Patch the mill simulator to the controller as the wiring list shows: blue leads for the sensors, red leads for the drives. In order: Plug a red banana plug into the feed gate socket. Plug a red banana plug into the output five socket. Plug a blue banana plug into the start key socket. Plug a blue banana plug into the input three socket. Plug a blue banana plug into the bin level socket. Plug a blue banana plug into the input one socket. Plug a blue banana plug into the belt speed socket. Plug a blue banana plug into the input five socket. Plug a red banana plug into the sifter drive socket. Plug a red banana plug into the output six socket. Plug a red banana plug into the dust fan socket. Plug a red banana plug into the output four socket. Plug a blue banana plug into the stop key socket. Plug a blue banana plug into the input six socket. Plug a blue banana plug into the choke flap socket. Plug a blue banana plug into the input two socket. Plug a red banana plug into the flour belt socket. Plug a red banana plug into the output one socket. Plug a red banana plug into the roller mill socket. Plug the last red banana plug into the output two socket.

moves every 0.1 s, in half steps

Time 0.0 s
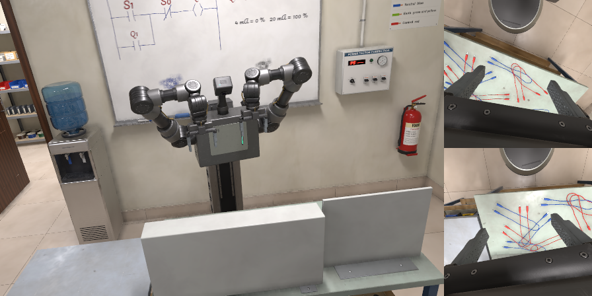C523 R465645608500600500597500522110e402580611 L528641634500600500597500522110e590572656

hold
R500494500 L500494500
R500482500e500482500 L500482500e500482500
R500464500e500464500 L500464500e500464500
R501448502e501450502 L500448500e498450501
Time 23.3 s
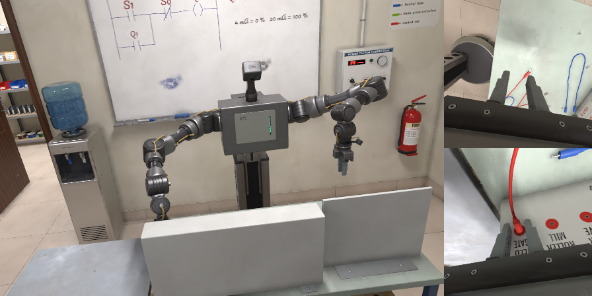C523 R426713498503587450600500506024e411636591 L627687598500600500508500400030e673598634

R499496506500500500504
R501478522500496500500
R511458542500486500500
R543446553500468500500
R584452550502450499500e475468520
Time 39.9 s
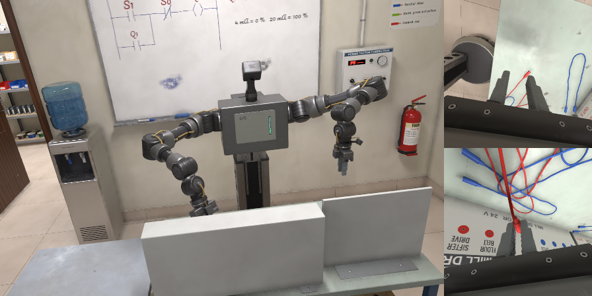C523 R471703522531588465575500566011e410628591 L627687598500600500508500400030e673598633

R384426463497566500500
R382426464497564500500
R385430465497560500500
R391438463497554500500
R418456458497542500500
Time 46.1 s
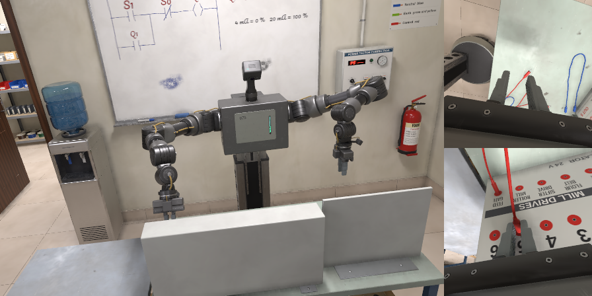C523 R437682499503587451600500507011e413618590 L627687598500600500508500400030e673597633

hold
R500500500
hold
R504498499
R504486512500498500500 L492508486500498503497
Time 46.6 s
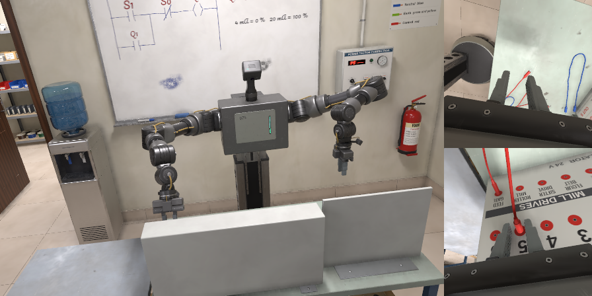C523 R437682499503587451600500507024e413618590 L627687598500600500508500400030e672597633

R503464535500494500500 L475520459500496510500
R507450567503476500500e448470548 L453534428497492520500
R517450599506452501500e434468563 L436544406495490531500
R528476626510430503500 L427550393493488538500
R534510641514416505500 L422550383492486543500e479558448
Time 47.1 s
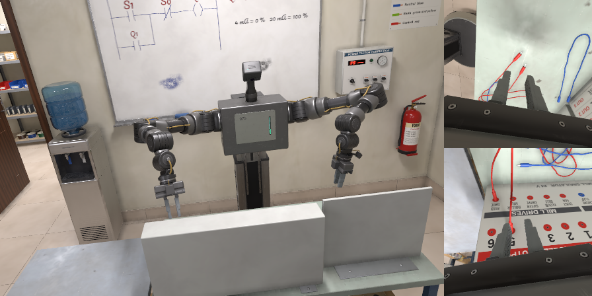C523 R440673517515588456594501534024e401613601 L616695580482598498514500401027e669605623

R531542648517408510500 L420548380492484543500
R524558648521406515500 L420542377489482543500
R517556649522406523500e484492522 L420540377488482541500
R514544651524406532500e503454510 L424540375487482537500
R512526649518410539500e516428505 L429542376489484533500
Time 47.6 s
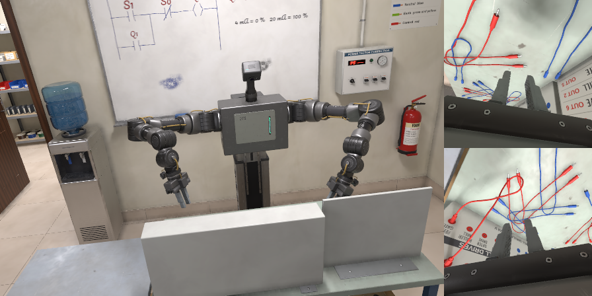C523 R446684552523596487543502590024e394612610 L596706551451586487528501404027e661621610

R511518651514416539500e521434502 L436550376488484528500
R507512639509430536500e520444503 L438556382489484525500
R506508614506452525500e512458503 L436556388489484523500
R503504579503472515500e510472503 L442556406491486519500
R502502540e501490502 L457554430492490513500
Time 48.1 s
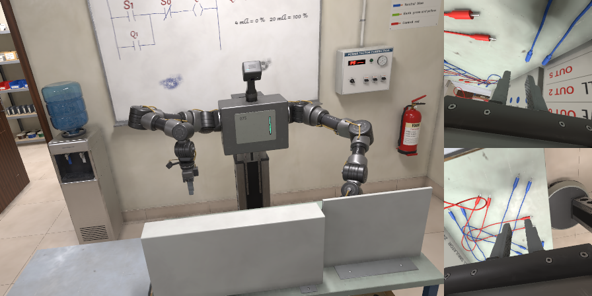C523 R448687582501600499494501600024e397600611 L581719523437574474539501408027e644640597

L475542459
L489524481
L496506495498498501500
hold
hold
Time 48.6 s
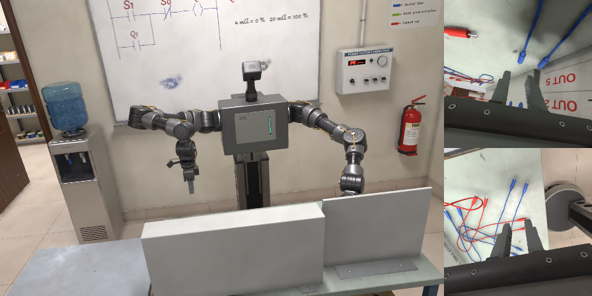C523 R448687584500600500492500600024e397600611 L578724518436571471541500409027e639647595

hold
hold
L499508498500500500497
L498518497
L495532496498498501500
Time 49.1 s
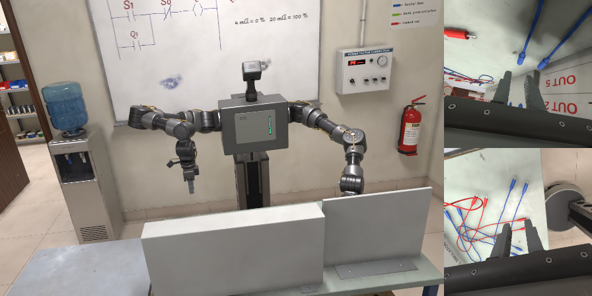C523 R448687584500600500492500600024e397600611 L578726518436571471541500409024e638648595

L492540496498496501500
L493540498
L496532498500498500500
L499522498
L500514500
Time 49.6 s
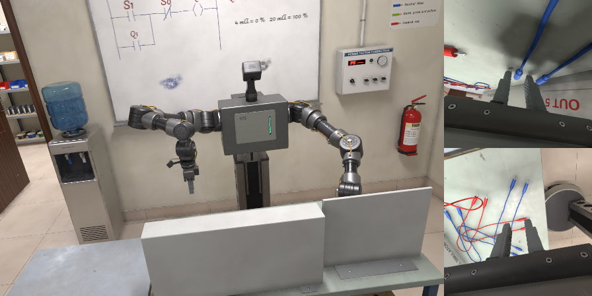C523 R448687584500600500492500600024e397600611 L576734517436570470543500410024e634654594

hold
hold
L498500501
L498500501500500500476
hold
L500500500
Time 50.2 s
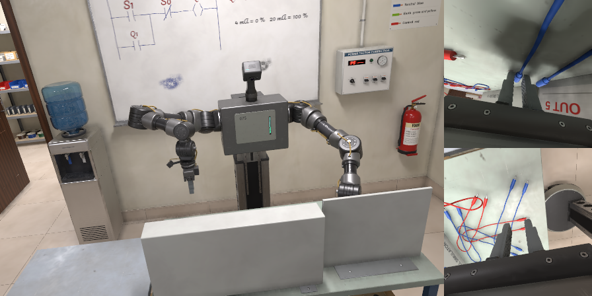C523 R448687584500600500492500600024e397600611 L576735517436570469543500410011e634655594

hold
hold
hold
L500488500
L500476500
L500468500
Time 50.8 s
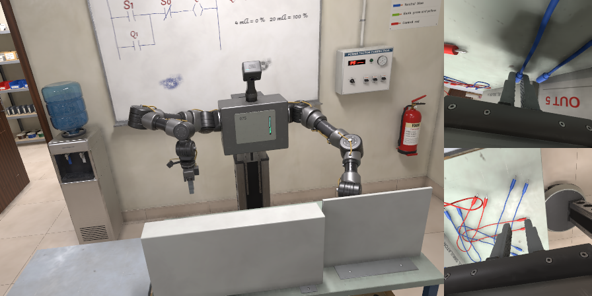C523 R448687583500600500492500600024e397600611 L576732517436570469543500410011e635653594

L501470502
L501480502
hold
hold
hold
L508470511
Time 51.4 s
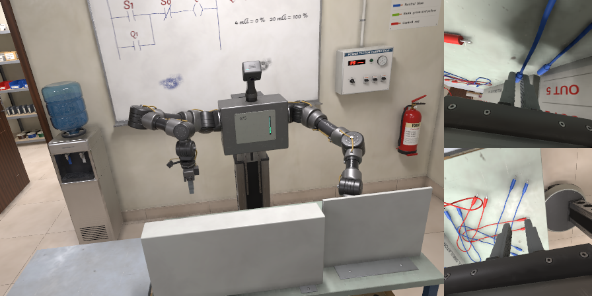C523 R448687584500600500492500600024e397600611 L576729517436570470543500410011e637651595

L518436529498500501500e557454520
L533406548498500504500e585432539
L541398567498502507500
L548394576497502510500
L552394581495502514500
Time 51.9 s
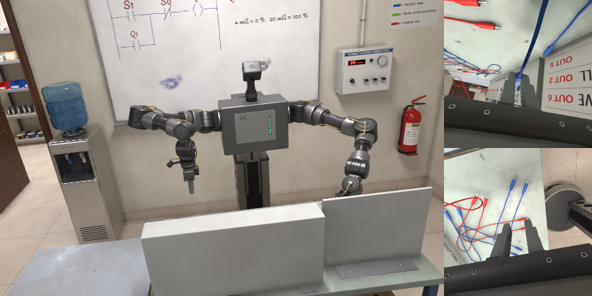C523 R448687584500600500492500600024e397600611 L584709529434568468543499410010e656637605

L550396582493502515500
L550394585493502518500e590464600
L548392586493502518500e584466605
R498500501 L548394586493500520500e571472611
L547394585493500520500
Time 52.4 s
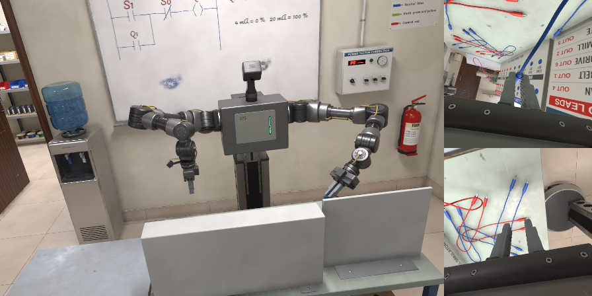C523 R448687584500600500492500600024e397600611 L596683549425556464543499410010e678629630

L545396586493500520500
L545396586491500519500
L545394589491498519500
L541392587490498517500
L536390587493498515500
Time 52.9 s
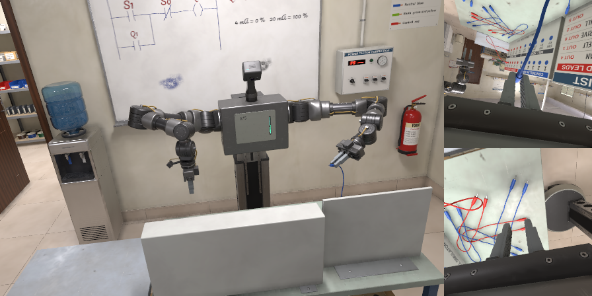C523 R448687584500600500492500600024e397600611 L607657571419541458545499411010e689627660

L529388588495498514500
L521388586495498511500
L497390581496498508500
L471406568498498504500
L436462524500498500500
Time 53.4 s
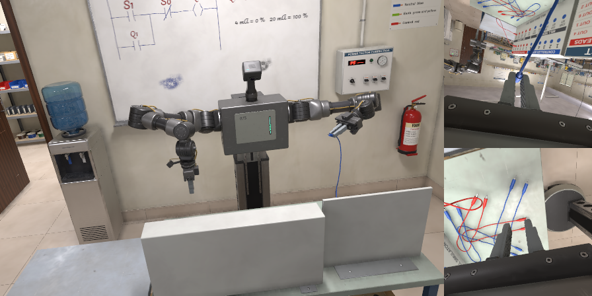C523 R448687584500600500492500600024e397600611 L609632591417533455548500412010e691629680

L412524478503498498500
L408574446504498495500
L422596433504496492500e489482397
L433608432506494488500e480486388
L442612434508494487500e474492386
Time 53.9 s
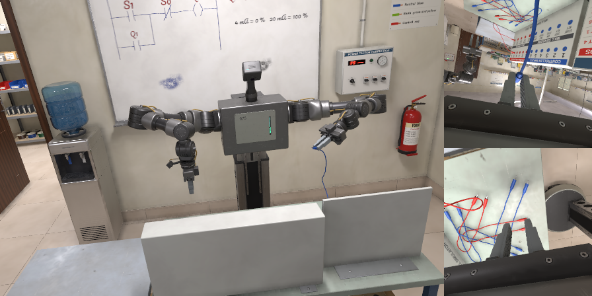C523 R448687583500600500492500600024e397600611 L590647580420539454550500413010e688624658

L444616434509494486500
L447618430510496483500
L448620429511496482500
L451620429510496480500
L453620433510494480500e433524391
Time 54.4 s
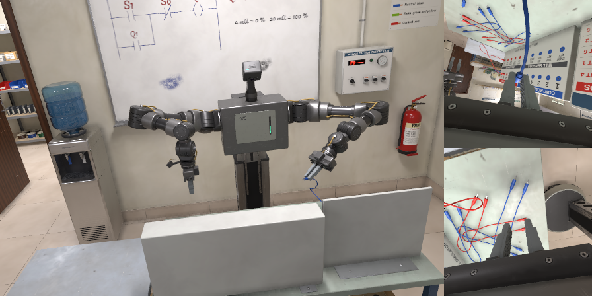C523 R448687583500600500492500600024e397600611 L576675564428553456553500415010e678628630

L454622434511494482500e429528396
L455622431510494483500e423536405
R500500500 L455622431508496484500e419546413
L456620433508496487500e416554422
L457620435508496487500e416558432
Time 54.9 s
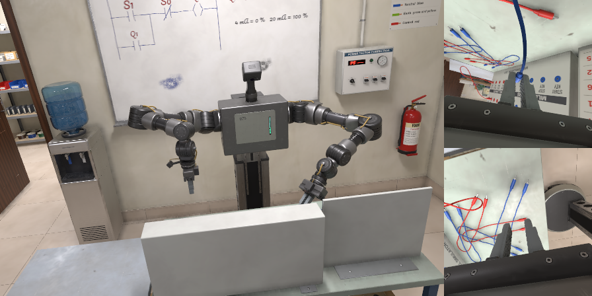C523 R448687584500600500492500600024e397600611 L565704547437566458555500417010e659637608

L460616438506496491500e415560441
L463608445502498493500
L470588455
L478566469500500497516
L488536484
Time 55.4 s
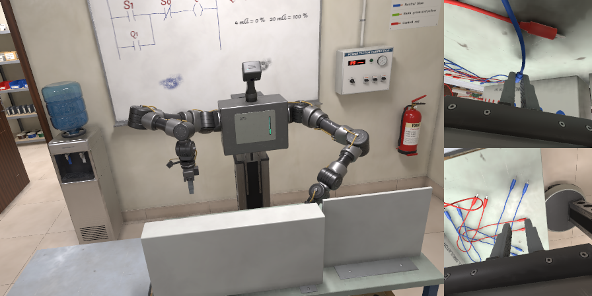C523 R448687583500600500492500600024e397600611 L556727535441570460556500417010e642650598

L496516495
hold
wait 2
L500500500
hold
hold
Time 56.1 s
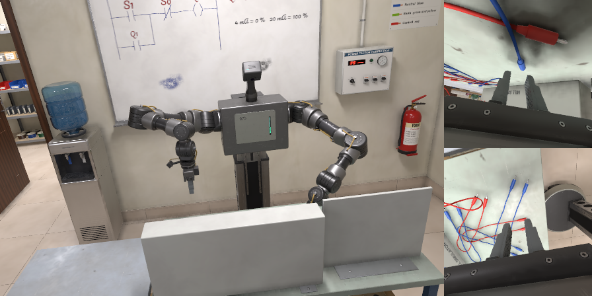C523 R448687584500600500492500600024e397600611 L556729534441570460557500417026e641652597

L502502499504492495500
L500508497511484487500
L500514497517474480500
L500520497523468474500
L503524498524466472500
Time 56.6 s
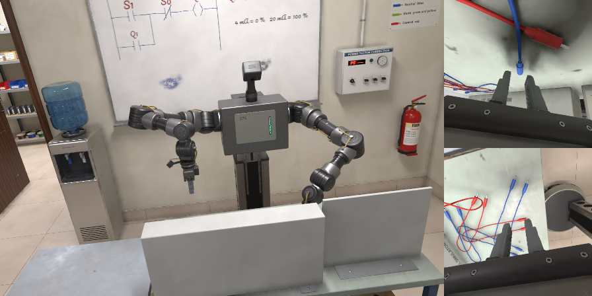C523 R448687584500600500492500600024e397600611 L556732534456580460568501427026e634649593

L503524498522470476500e428480469
L503518500517476483500
L501512502512484489474
L501506502
hold
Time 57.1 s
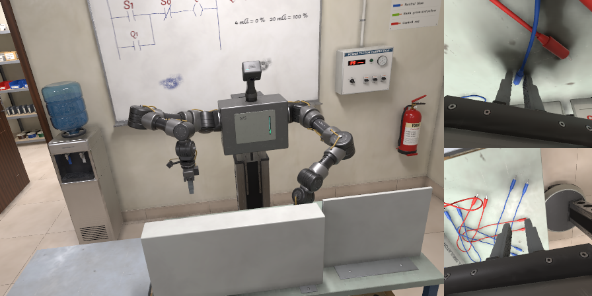C523 R448687584500600500492500600024e397600611 L556736534474590465580500440013e622647588

L502500499502500499500
L500500500
hold
hold
hold
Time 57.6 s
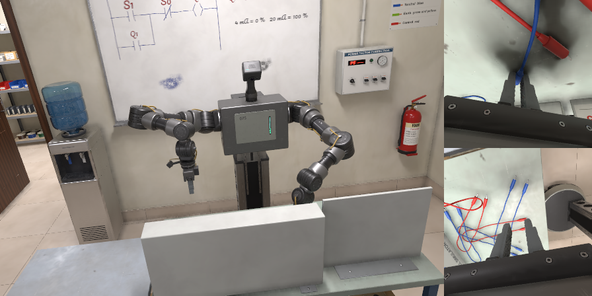C523 R448687584500600500492500600024e397600611 L556736534475590465580500440011e622646588

L491468501
L481432501498500501500
L466394500497500502500
L454384504497500502500e485424489
L444374504495500504500
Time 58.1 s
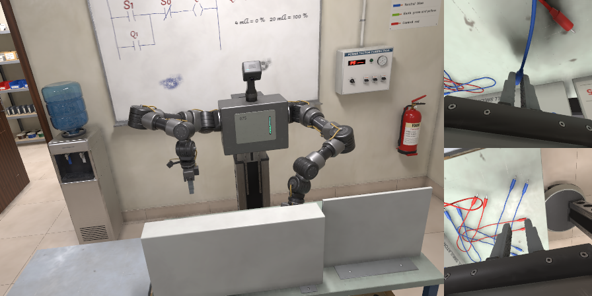C523 R448687584500600500492500600024e397600611 L551718534473589464580500441011e621636587

L441372504495500504500
L436370504494500505500
L438372506492500506500e467422499
L436374507490500507500e464422502
L433374507490500507500e462424505
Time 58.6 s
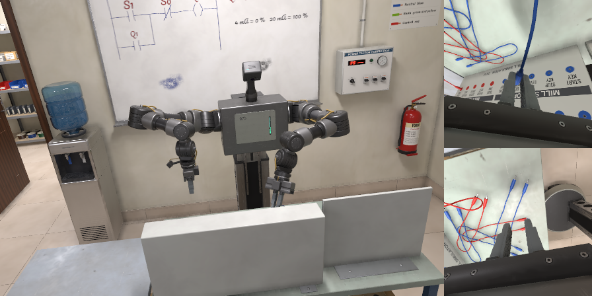C523 R448687584500600500492500600024e397600611 L536687535470585458581500441011e613617586

L430376509490500507500e456430507
L430376509490500507500e454428511
L428376510490500507500e449428515
L425378513490498507500e440428519
L425384515492494506500e430430523
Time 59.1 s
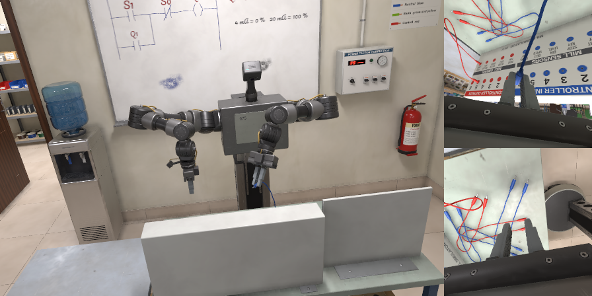C523 R448687584500600500492500600024e397600611 L518657538465580451581500441011e601600589

L420386519492490506500e418428530
L414390525494486505500
L409398532495484504500
L403422541497482502500
L410458546496480501500
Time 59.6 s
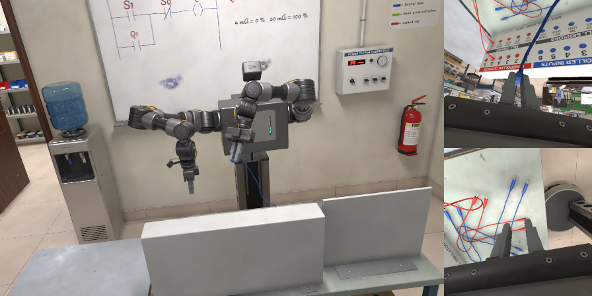C523 R448687584500600500492500600024e397600611 L497632544468576444587500451011e577584598

L455526530497480500500
L514584505500480500500
L563616481504480499500e534554458
L586618469507480500500e545550460
L591610466509480499500e549534469
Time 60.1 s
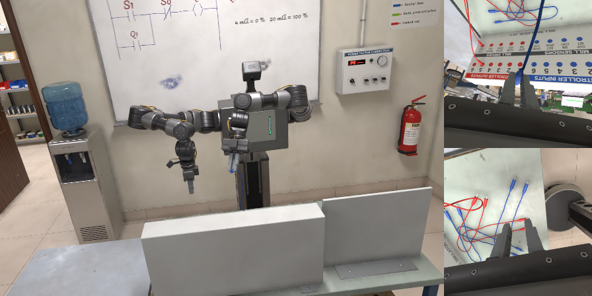C523 R448687583500600500492500600024e397600611 L500649545479577440594500467011e574591595

L589606470508480497500e549538472
L590602467509480496500e548548470
L592602463510480497500e548558470
L597600457512478499500
L597598457510480497500
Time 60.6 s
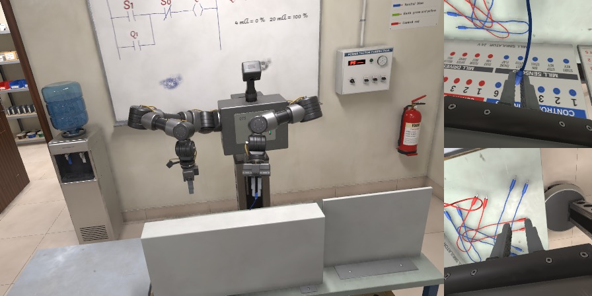C523 R448687584500600500492500600024e397600611 L522675536490582444599500484011e586603588

L597596459509480499500
L594596459509482499500
L594596456507482500500
L593594452507484500500
L591590448504484499500
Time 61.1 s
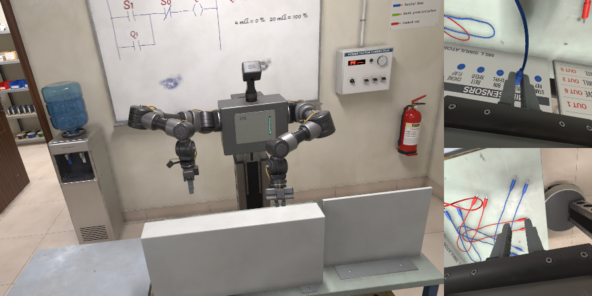C523 R448687584500600500492500600024e397600611 L545698525500586449600500499011e598620584

L586584448503486500500
L567568453
L548548460500496500500
L524524475
hold
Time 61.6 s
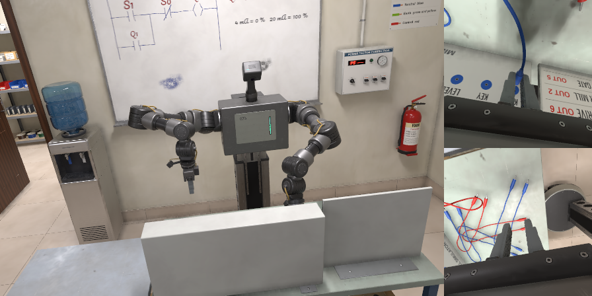C523 R448687584500600500492500600024e397600611 L560714515503587451600500506011e603631584

hold
L498498501
hold
hold
hold
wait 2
